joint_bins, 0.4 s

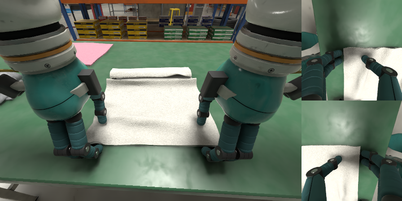R joints 115 43 -125 128 -103 42 106, 313 -111 838, 3 2 -100, -100 -2 -3, 47, tips 0 -33 145, 12 31 146, -12 31 146. L joints 99 50 -107 127 -105 58 100, 317 107 838, 2 -3 -100, 100 -1 2, 47, tips 0 32 145, 12 -31 146, -12 -31 147. Torso joints 479. Base. Head 0 43. Camera 191 0 1039, 73 0 -68, 0 -100 0

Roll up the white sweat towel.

128 128 128 126 128 128 126 66 128 131 128 128 126 128 128 125 128 128 128 128 125 128 128 126 64 128 126 128 128 130 128 128 131 128 128 128 128 128 128 128
